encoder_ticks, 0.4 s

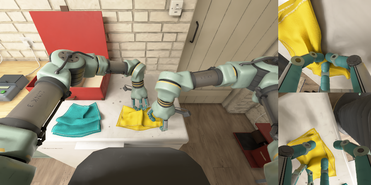R joints 88 30 -99 126 -128 100 117, 373 -98 96, -1 0 -100, -63 78 0, 43, tips 0 -30 146, 25 15 147, -25 15 147. L joints 89 5 -117 69 -85 81 31, 488 -12 31, -29 -10 -95, 96 -2 -29, 2, tips 0 11 144, 7 -5 143, -7 -2 141. Torso joints 416. Base. Head 0 48. Camera 106 -2 599, 66 0 -75, 0 -100 0
3047,2388,921,3479,590,3187,3378,43,0,-30,146,25,15,147,-25,15,147,3063,2109,722,2836,1081,2972,2403,2,0,11,144,7,-5,143,-7,-2,141,416,0,0,2048,2048,2595

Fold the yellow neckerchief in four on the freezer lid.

3012,2289,933,3398,564,3198,3459,43,0,-29,147,25,15,147,-25,15,147,3063,2109,722,2836,1081,2972,2403,12,0,-8,132,-15,9,125,15,9,124,416,0,0,2048,2048,2595
